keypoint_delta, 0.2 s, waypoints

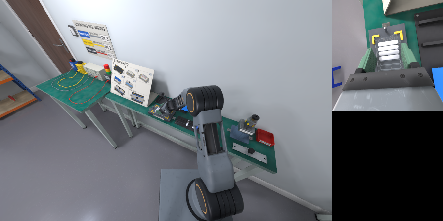R -43 619 573, -65 68 35, 47 0 88, 64. Base. Camera 667, 0 74 67, 100 0 0

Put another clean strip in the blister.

R511486495497500495502500505 B500500500
